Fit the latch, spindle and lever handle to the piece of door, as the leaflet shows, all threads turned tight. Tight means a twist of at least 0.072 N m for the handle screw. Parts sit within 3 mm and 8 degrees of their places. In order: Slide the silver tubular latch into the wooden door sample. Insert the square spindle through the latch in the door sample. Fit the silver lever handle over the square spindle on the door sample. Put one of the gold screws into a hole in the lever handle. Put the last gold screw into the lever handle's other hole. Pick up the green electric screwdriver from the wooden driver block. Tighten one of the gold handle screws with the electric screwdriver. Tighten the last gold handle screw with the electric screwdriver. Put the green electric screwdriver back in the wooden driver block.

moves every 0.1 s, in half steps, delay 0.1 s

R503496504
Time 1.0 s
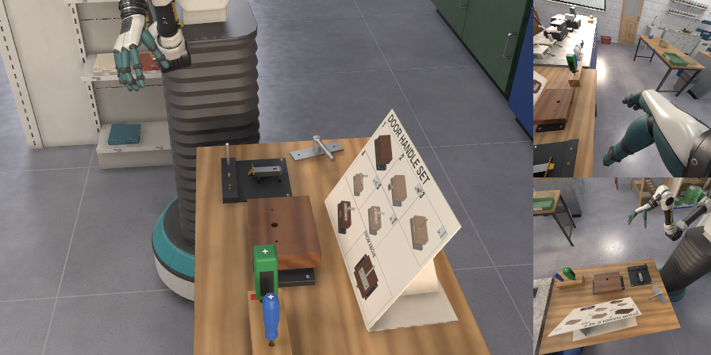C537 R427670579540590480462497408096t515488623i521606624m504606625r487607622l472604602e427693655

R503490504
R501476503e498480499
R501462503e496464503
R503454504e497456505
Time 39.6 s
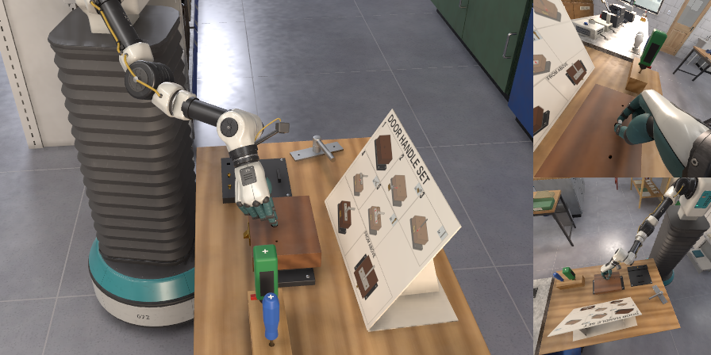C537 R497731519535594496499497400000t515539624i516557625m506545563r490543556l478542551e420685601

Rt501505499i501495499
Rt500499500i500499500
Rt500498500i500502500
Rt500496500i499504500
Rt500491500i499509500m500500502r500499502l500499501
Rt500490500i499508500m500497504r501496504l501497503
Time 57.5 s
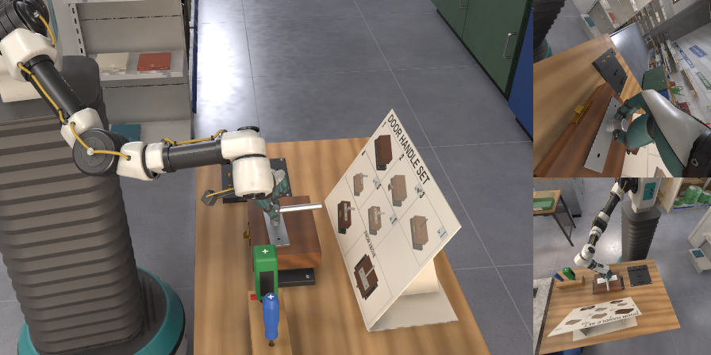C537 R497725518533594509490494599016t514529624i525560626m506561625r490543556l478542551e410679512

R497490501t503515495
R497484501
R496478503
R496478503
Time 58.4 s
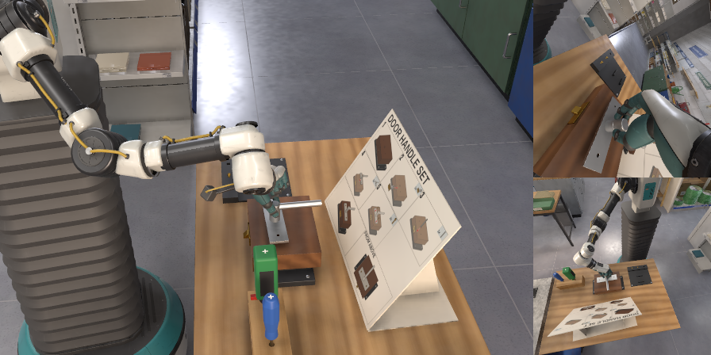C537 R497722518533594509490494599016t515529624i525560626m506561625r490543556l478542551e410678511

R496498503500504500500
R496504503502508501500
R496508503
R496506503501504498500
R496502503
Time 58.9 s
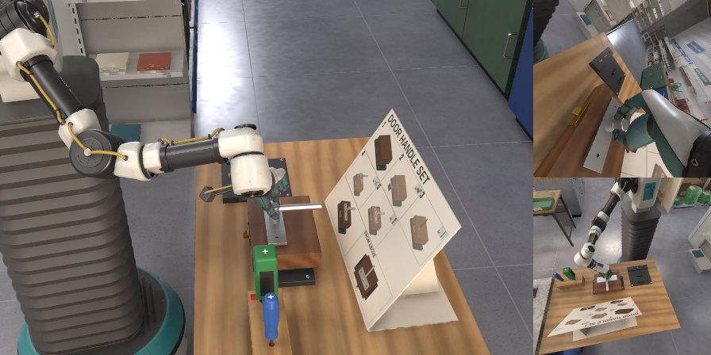C537 R497724519533594509494493600016t515529624i525560626m506561625r490543556l478542551e409679510

hold
hold
hold
R496496503t502512497i498493498m500496498
Rt501504499i499498499m500499499
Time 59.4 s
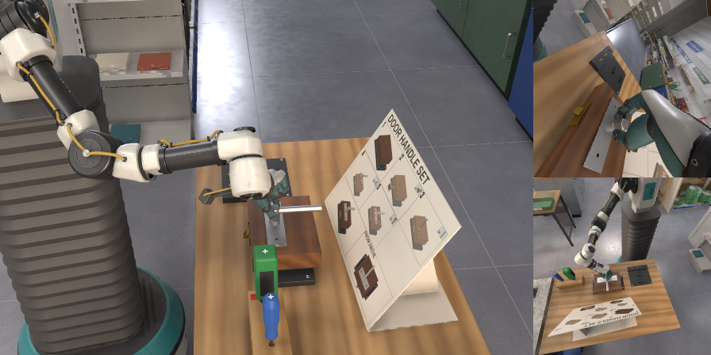C537 R497725519534594509495493600016t515529624i525560626m506562625r490543556l478542551e408679510

Rt500499500i500501500m500501500
Rt500497500i500503500m500503500
Rt500495500i500505500m500505500
Rt500490500i500514499m500510500r500500503l500499504
Rt500494500i499511499m500508500r500499504l500499503
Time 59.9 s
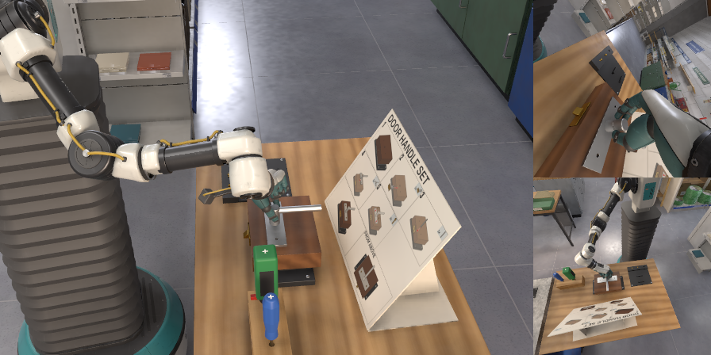C537 R497725519534594509495493600023t515526624i525563626m507565625r490543556l478542551e408679510

Rt500498500i499506499r500498507l501498506
Rl500499503
Ri500499500r500501503l500500503
R499494502r500500502l500500502
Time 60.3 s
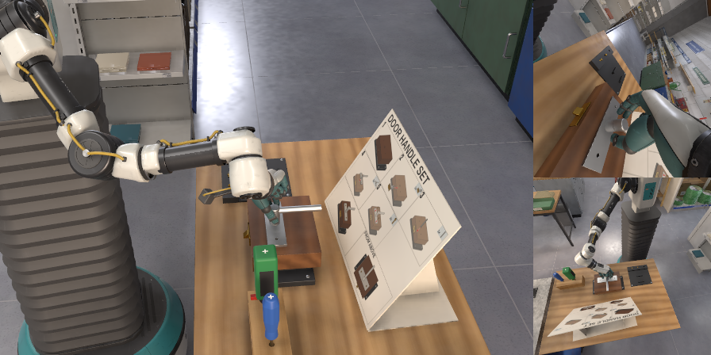C537 R497725519534594509495493600037t515521624i524573625m507573625r490541563l478540557e408679510

R499482502r500500502
R496470503r500499502
R496466503l501500501
R496472503
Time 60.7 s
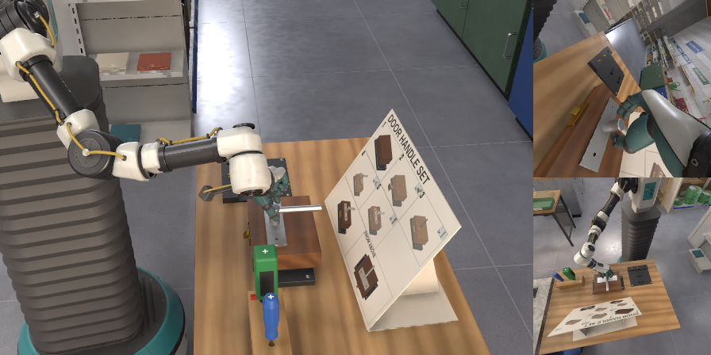C537 R497721519534594509495493600036t515521624i524572625m507573625r490541565l478540558e408678509

R496482503r500500501
R497490501
hold
hold
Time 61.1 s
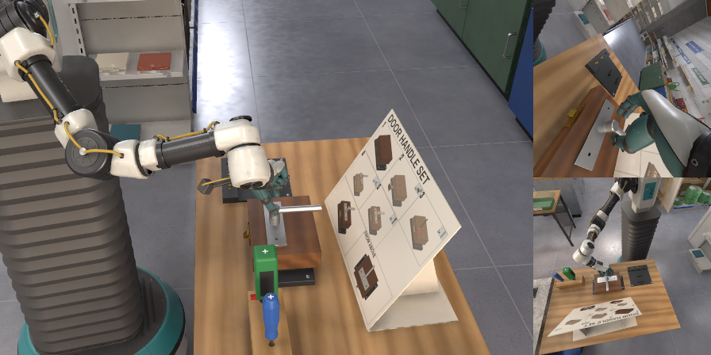C537 R497719519534594509495493600036t515521624i524572625m507573625r490540566l479540559e408677508

R494482511499502502500t500506500i500495500m500495500
R489472521500508504500t500502500i500499500m499500500
R478482540500518509500t500506499i500498500m500498500r500500499l500500499
R468504558500526512500t500504500i500496500m500496500r500499500l500499500
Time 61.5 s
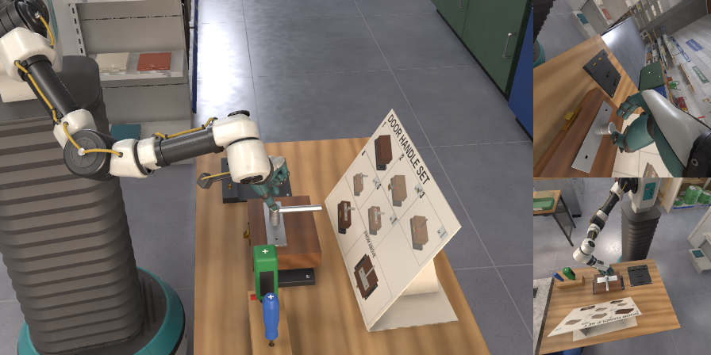C537 R496716521532595507499493600031t515524624i524570625m506571625r490541566l479540559e405678506

R462518570500530513500m500496500
R463522573500532513500t500502500i500495500m500496500
R462524577501532514500t500503500i500495500m500496500
R463524576501532514500t500504500m500496500r500501500
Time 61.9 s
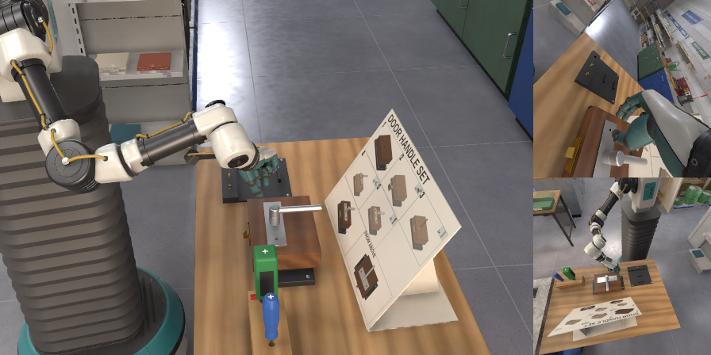C537 R489719533524597501519494598023t515528624i524566625m506567625r490540566l479539559e397683505

R462524575500534516500t500501500i500499500m500499500
R462524575500534516500t500505499i499498499m500498499r500501499l500501499
R464524574499532515500t500501500i500499500m500499500r500500499l500501500
R464524574500532513500t500505499i500497500m500497500r500500499l500500499
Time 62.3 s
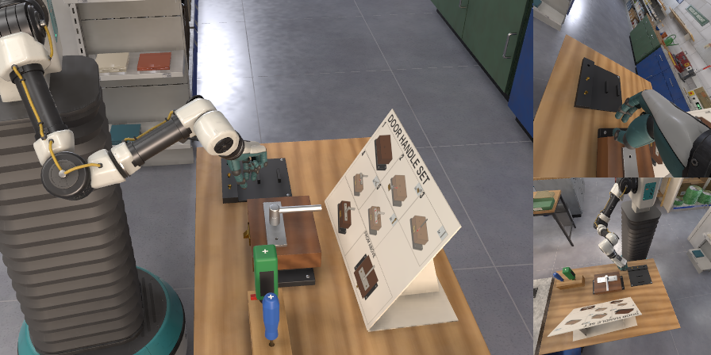C537 R480725549512599497543497590017t515531624i524562625m506564625r490540566l479539559e390694512

R464524574500532513500t501507498i500496499m500496499r500500497l501500497
R463526571499532515500t500501500i499500500m500499500r500500501l501500501
R468534562500528513500t499496501i500502500
R475544550499522511500m500502501l500500502
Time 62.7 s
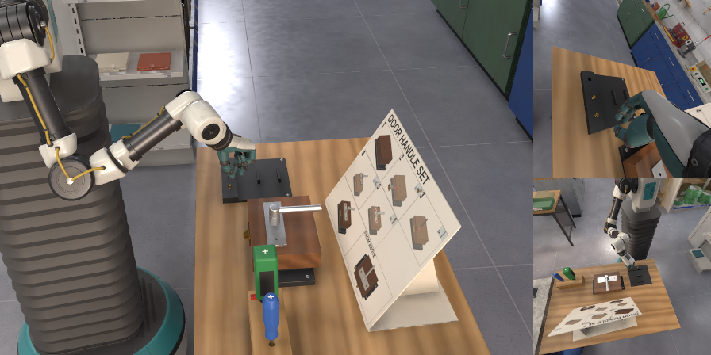C537 R472731564501600495563503578007t516537623i523559624m506560624r490540564l479539557e385708532

R485544528499514506500l500500501
R493536512
R499520502
hold
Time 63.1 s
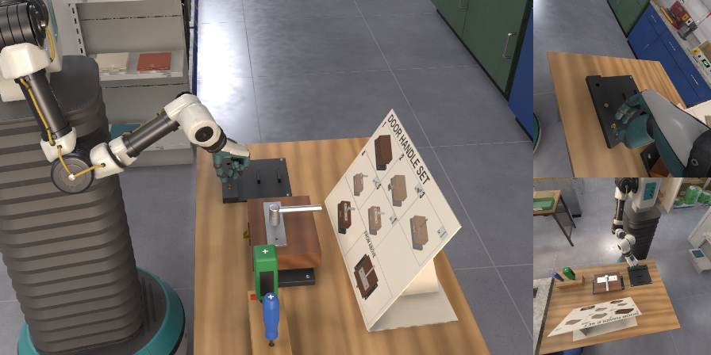C537 R468741571495600495571507570015t515532624i524561625m506562625r490540566l479539560e380713545

hold
hold
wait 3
R502498501
hold
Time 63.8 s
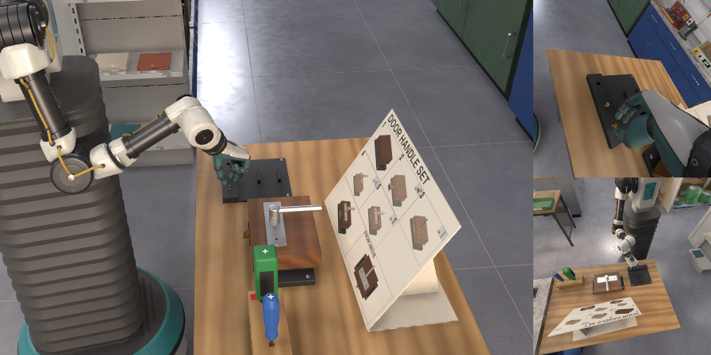C537 R469741571495600495571507570015t515532624i524561625m506562625r490540566l479539560e380713545

hold
hold
R497506501
R497516501
R496520503
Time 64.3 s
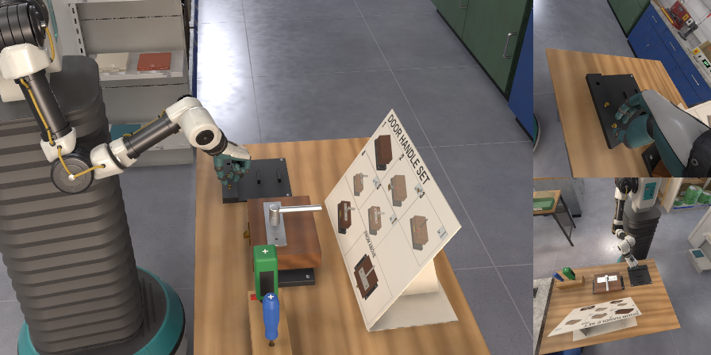C537 R469742571495600495571507570015t515532624i524561625m506562625r490540566l479539560e380713545

R496516503
R497508501
hold
hold
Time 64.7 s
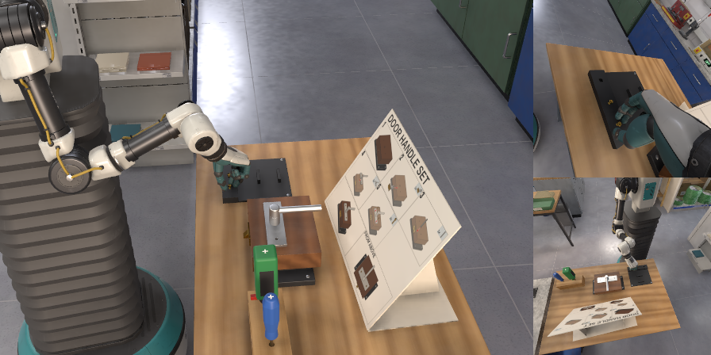C537 R468746571495600495571507570015t515532624i524561625m506562625r490540566l479539560e379713546

Ri500500501
hold
R499500502i500501501
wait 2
Rt500504500i500495500m500495500
hold
R498502499t500504500i500494500m500495500
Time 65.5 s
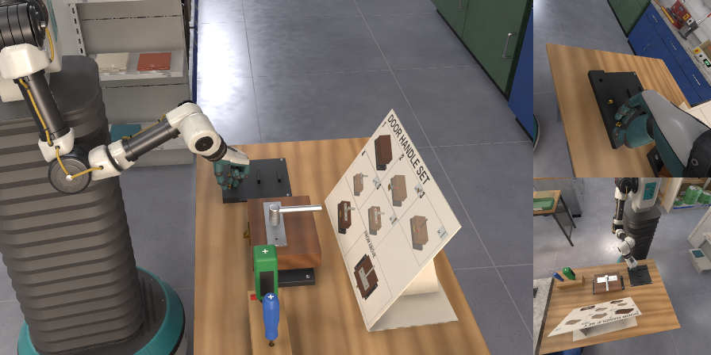C537 R469745571496600495571506570009t515534624i524558626m506558625r490540566l479539560e379713546

Rt500504500i500494500m500495500
Rt500504500i500494500m500495500
Rt500504500m500495500
Rt500502499m500499499
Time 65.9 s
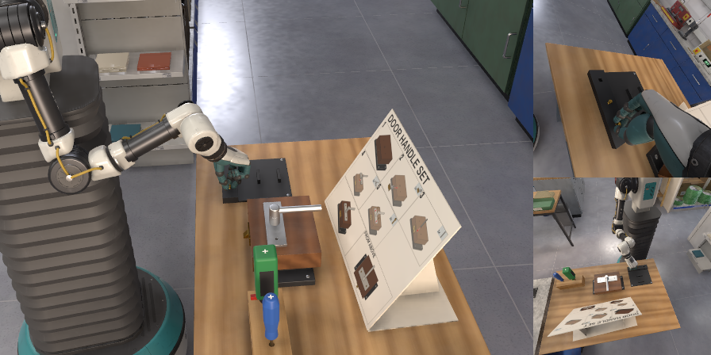C537 R469745571496600495571506570001t515537625i524553626m506554626r490540566l479539560e379713545

Ri499498499r500500498l500500499
Rl500500498
Ri500499499r500500498
hold
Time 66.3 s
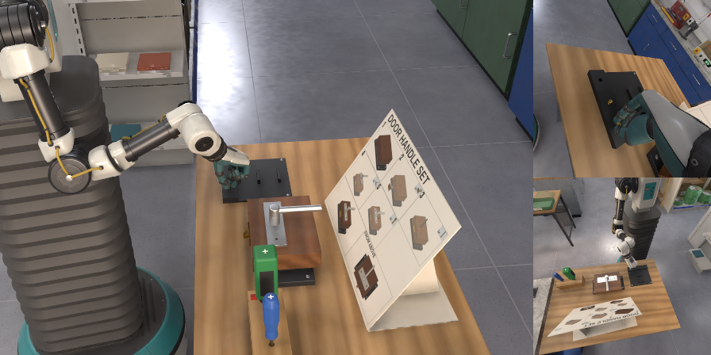C537 R469746571496600495571506570002t515537624i524552626m506554625r490540564l479539558e379713545

hold
R497482501
R500462500
R510442490
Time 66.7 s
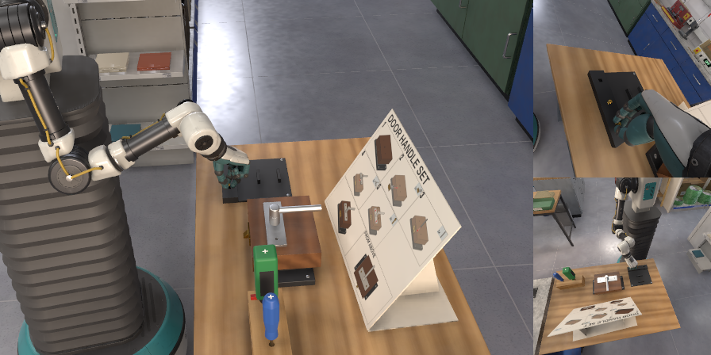C537 R468743571495600495571507570001t515537624i524552626m506554625r490540564l479539558e379713545

R520436472500502500500
R538442448500504500500
R551452428501506498500
R558456418501506498500
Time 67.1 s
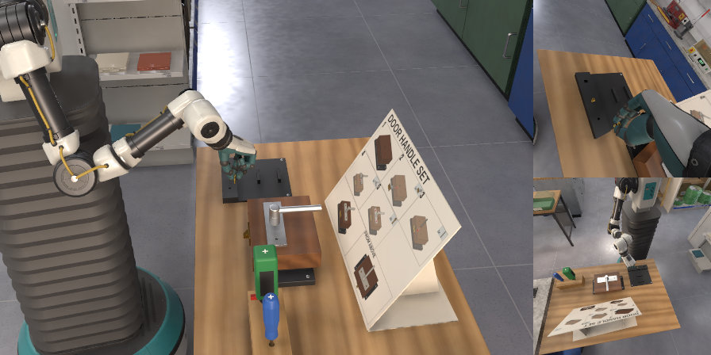C537 R474732562495600495572507569001t515537624i524552626m506554625r490540564l479539558e386709536

R558458418501506498500
R558456418501506498500
R556460421502504496500
R553472424502504496500
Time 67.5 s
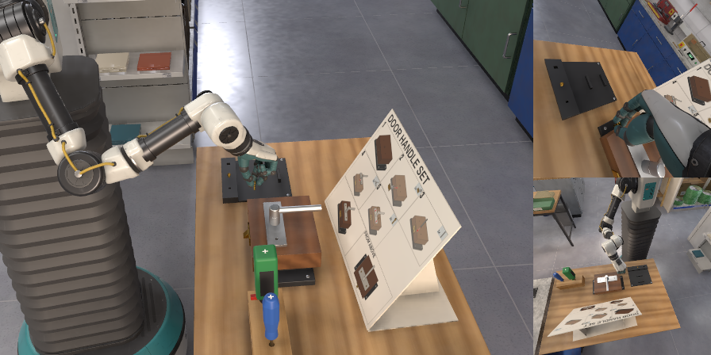C537 R489722542497600497575505565001t515537624i524552626m506554625r490540564l479539558e398694518

R545490434501504498500t501502500r500500499
R529512459501504498500
R510526485
R500520500
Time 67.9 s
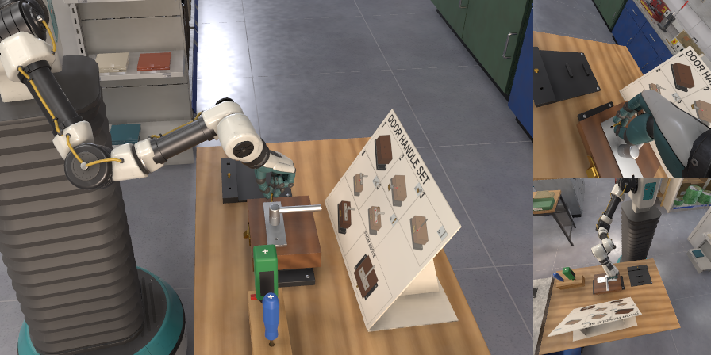C537 R496724532497600498577503564001t515537624i524552626m506554625r490540563l479539558e402691516

hold
hold
hold
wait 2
R496496503
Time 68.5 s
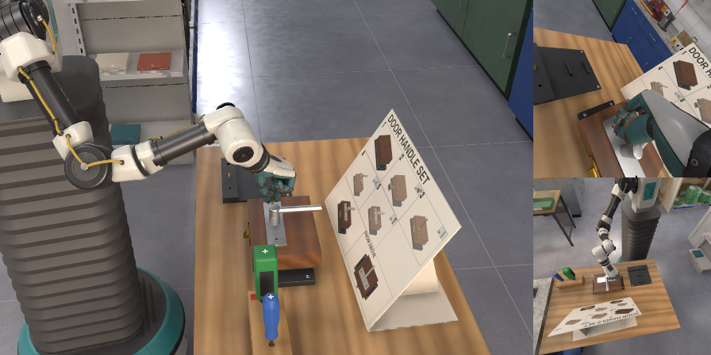C537 R496725532498600498577503564001t515537624i524552626m506554625r490540563l479539558e402691517

hold
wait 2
R499498502
R499500502
R499504502
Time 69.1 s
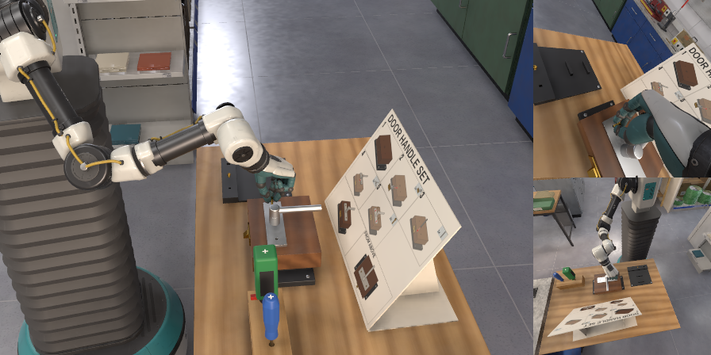C537 R496726532498600498577503564001t515537624i524552626m506554625r490540563l479539558e402691517

R497506501
hold
hold
R498496504
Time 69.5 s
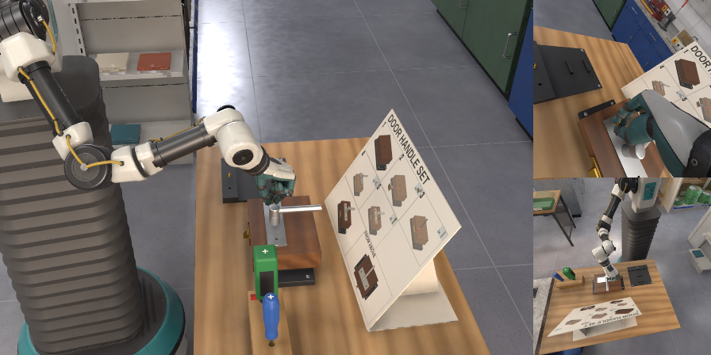C537 R496727532498600498577503564001t515537624i524552626m506554625r490540563l479539558e401691517

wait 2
R499498502
hold
R497502501
R497506501
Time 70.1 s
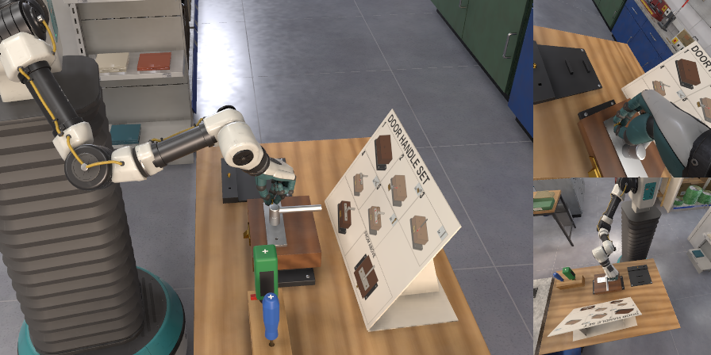C537 R496727532498600498577503564001t515537624i524552626m506554625r490540563l479539558e401692517

hold
hold
hold
R499500502
